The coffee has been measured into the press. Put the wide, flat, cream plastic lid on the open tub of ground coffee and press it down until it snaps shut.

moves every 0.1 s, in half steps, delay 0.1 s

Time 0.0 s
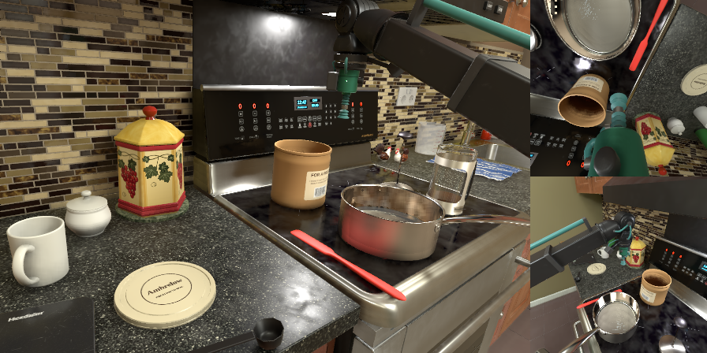C519 R543526432500600500464500407040e554486411

hold
R493502493
R480506484
R463514472
R448518460
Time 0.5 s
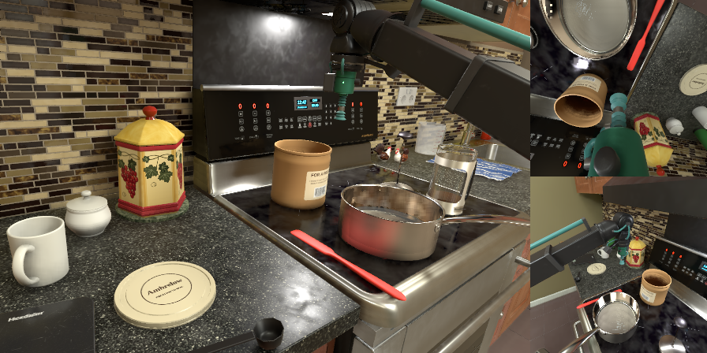C519 R540527429500600500464500407040e553487410

R435524448
R424530439
R419534434
R417534432
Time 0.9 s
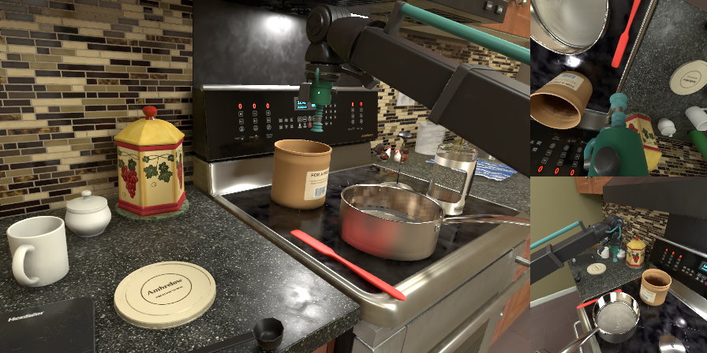C519 R525532418500600500464500407040e541491401

R419534434
R419536436
R417538436
R419540434
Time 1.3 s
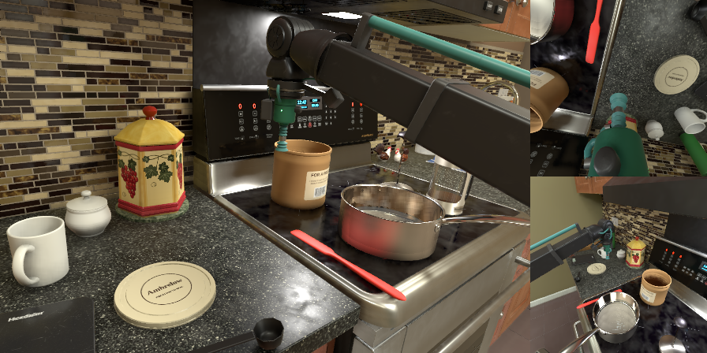C519 R508540404500600500464500407040e526498388

R421542437
R423544437
R421548437
R424550441
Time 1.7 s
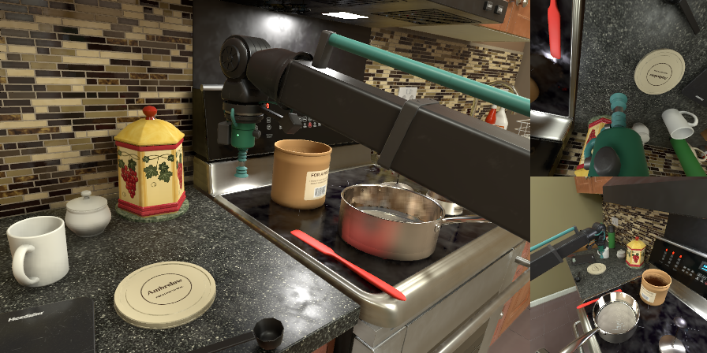C519 R490549390500600500464500407040e511506376

R426554441
R428560444
R434566446
R439574453
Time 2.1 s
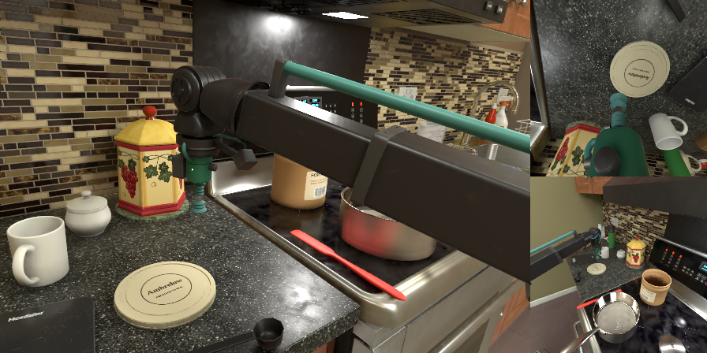C519 R475562377500600500464500407040e497516365

R454572463
R469568474
R483552486
R493538495
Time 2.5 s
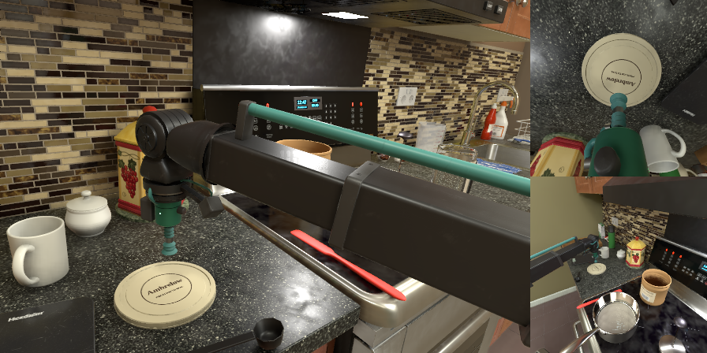C519 R466577370500600500464500407040e487530358

R498522498
hold
R500500500
hold
hold
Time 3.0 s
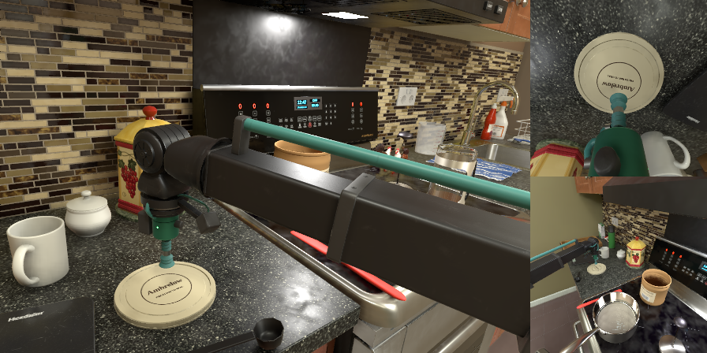C519 R465581370500600500464500407040e487535357

R500502500
R500512500
R498526500500500500460
R498540502
R498546502
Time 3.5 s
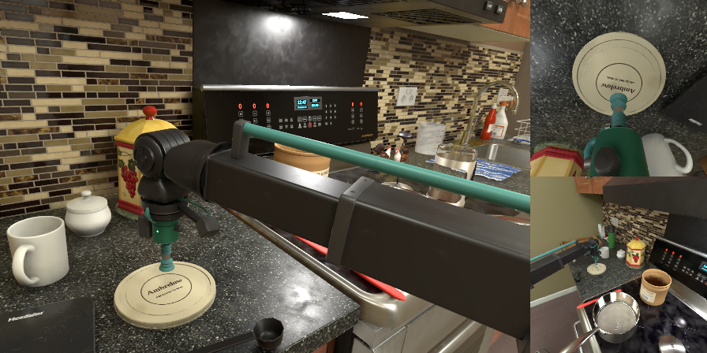C519 R465583370500600500464500407040e487537357

R498538500
R498526500
R500520500
R500516500
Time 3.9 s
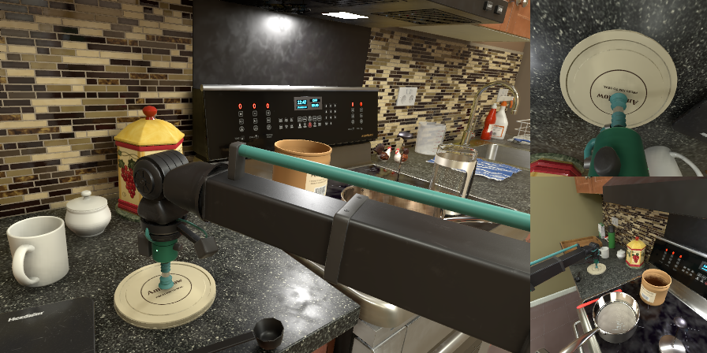C519 R465592370500600500464500407000e486544357

R500510500
R500508500
R500496500
R500482500
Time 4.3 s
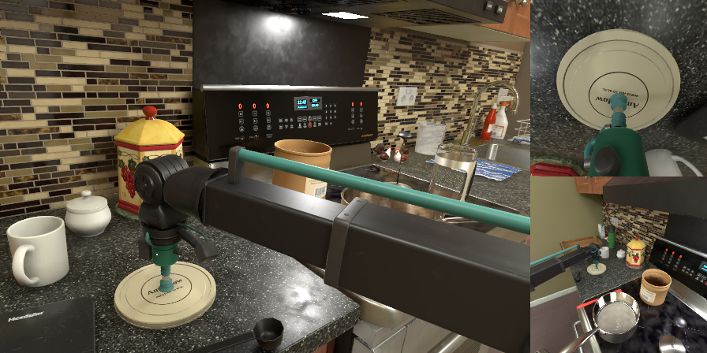C519 R465593370500600500464500407000e486545357

R502460502
R504444504
R507428513
R514414522
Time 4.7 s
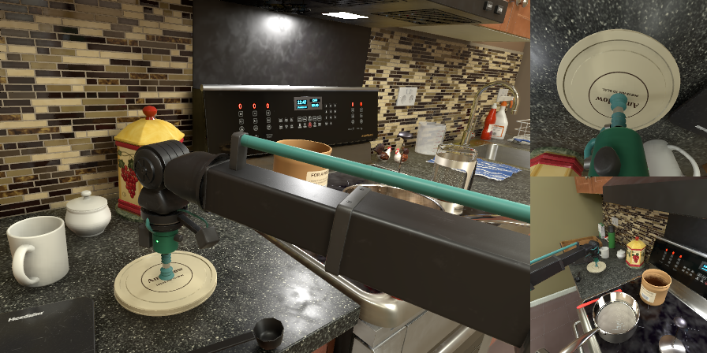C519 R465585370500600500464500407000e486539358

R522406535
R529410548
R535418560
R541428569
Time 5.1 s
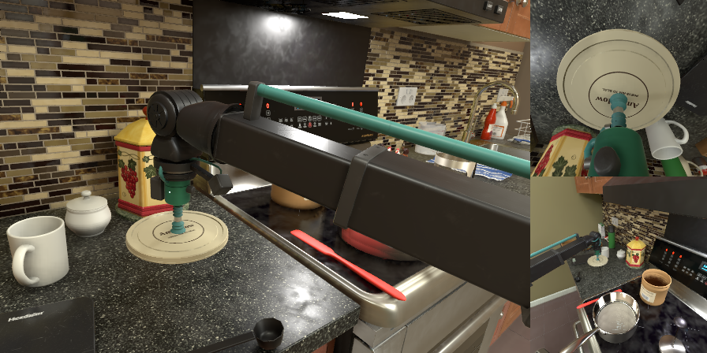C519 R469567377500600500464500407000e490522364

R546438576
R547450582
R551458586
R551466586
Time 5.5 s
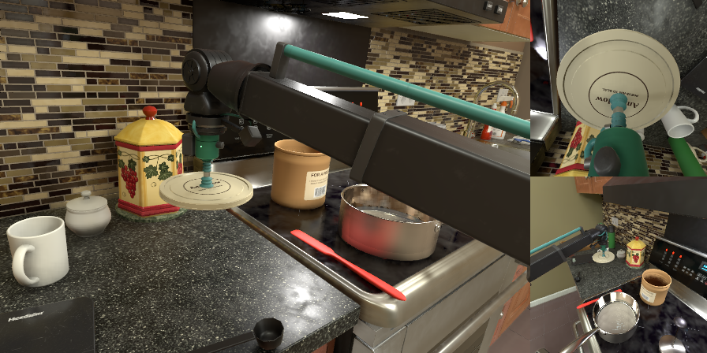C519 R479553394500600500464500407000e498510379

R554472591
R554478591
R554482593
R554486593
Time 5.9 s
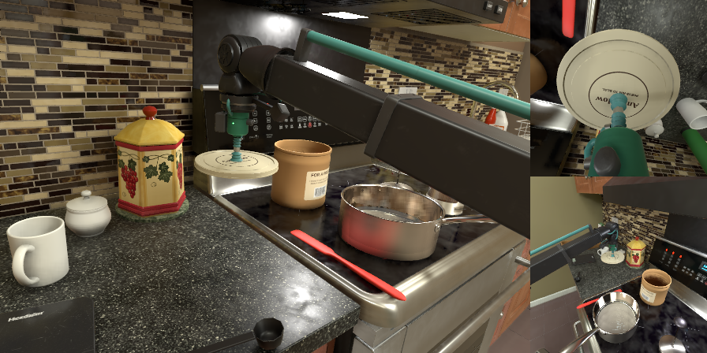C519 R490546413500600500464500407000e508504396

R556490593
R556492593
R547494580
R537498565
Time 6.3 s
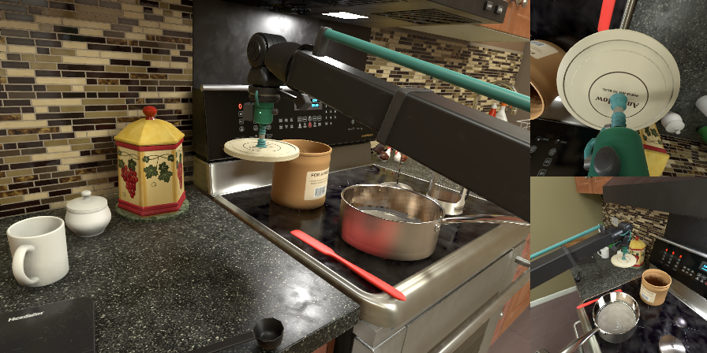C519 R502544433500600500464500407000e517502414

R527500545
R518500532
R508500515
hold
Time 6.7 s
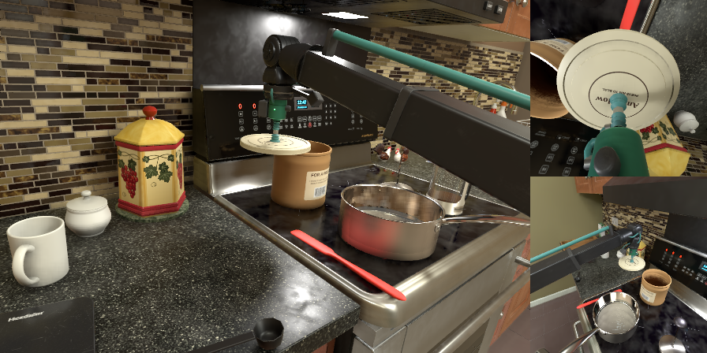C519 R509544444500600500464500407000e523501424

hold
hold
hold
R510500519
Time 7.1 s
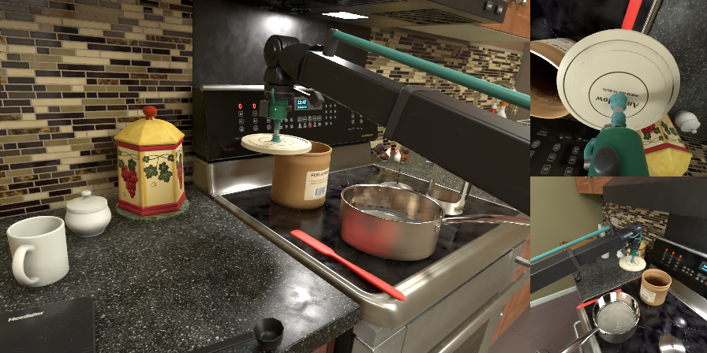C519 R509544444500600500464500407000e523501424

R524500539
R537500563
R544500577
R549502584
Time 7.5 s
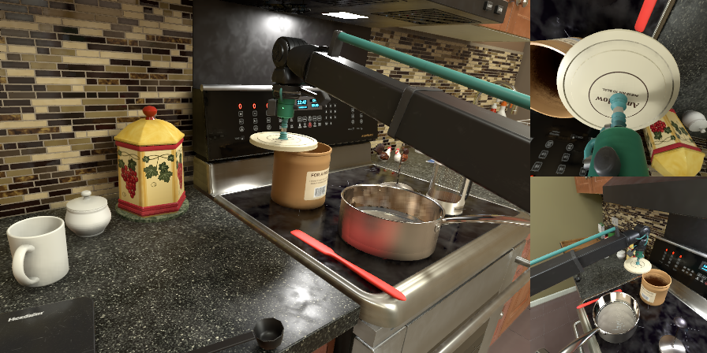C519 R514544454500600500464500407000e527501432

R551506586
R549510584
R540512571
R530514552
